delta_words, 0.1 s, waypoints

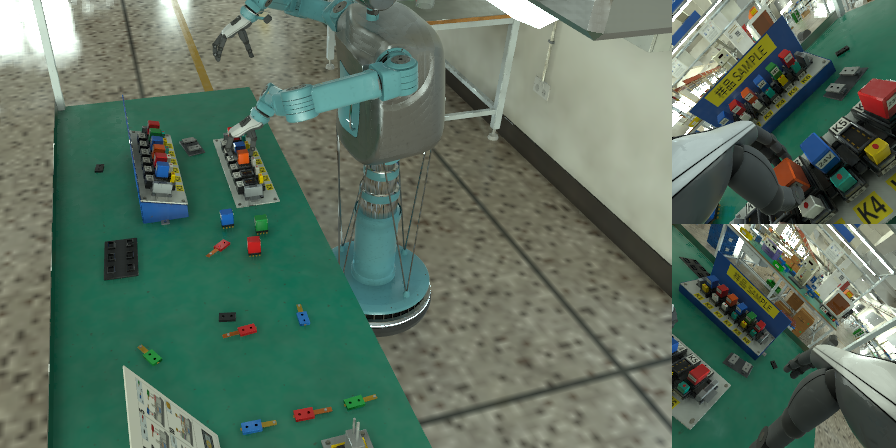R -321 917 2215, 0 100 0, -95 0 -30, 96, tips 15 -11 123, 21 104 124, 4 105 125. L -272 1127 1919, 0 100 0, 95 0 32, 34, tips 14 -22 124, 22 -70 125, 4 -71 125. Base. Camera 1993, 2 59 81, 100 -3 0

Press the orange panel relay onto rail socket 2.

R right 0 tipaway 0t499499500m500501500 L right 1 down 1 cw 1 open 2t500502500i500499500m500499500 B500500500
